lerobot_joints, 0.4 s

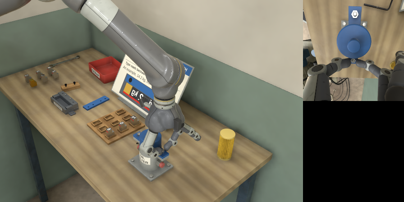R joints 20 66 -37 75 26 62 -81, 551 -443 102, 0 0 -100, 100 -4 0, 12, tips 0 -19 158, 30 120 161, 0 16 160, -30 121 161. Torso joints 926. Base. Camera -11 -1001 818, 56 61 -56, 74 -68 0
{"j1.pos": 20.1, "j2.pos": 65.9, "j3.pos": -37.0, "j4.pos": 75.0, "j5.pos": 26.3, "j6.pos": 62.2, "j7.pos": -80.9, "grip.pos": 8, "thumb_x.pos": 0.0, "thumb_y.pos": -19.1, "thumb_z.pos": 158.3, "index_x.pos": 30.3, "index_y.pos": 120.0, "index_z.pos": 160.9, "middle_x.pos": 0.0, "middle_y.pos": 16.2, "middle_z.pos": 160.2, "ring_x.pos": -30.3, "ring_y.pos": 120.7, "ring_z.pos": 160.5, "t1.pos": 926.3, "forward.pos": 0.0, "left.pos": 0.0, "turn_left.pos": 0.0}

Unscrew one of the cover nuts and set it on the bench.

{"j1.pos": 18.4, "j2.pos": 67.5, "j3.pos": -40.5, "j4.pos": 74.8, "j5.pos": 29.6, "j6.pos": 64.2, "j7.pos": -67.7, "grip.pos": 0, "thumb_x.pos": 0.0, "thumb_y.pos": -13.9, "thumb_z.pos": 156.5, "index_x.pos": 30.3, "index_y.pos": 123.5, "index_z.pos": 158.2, "middle_x.pos": 0.0, "middle_y.pos": 9.2, "middle_z.pos": 157.9, "ring_x.pos": -30.3, "ring_y.pos": 123.6, "ring_z.pos": 158.2, "t1.pos": 927.0, "forward.pos": 0.0, "left.pos": 0.0, "turn_left.pos": 0.0}
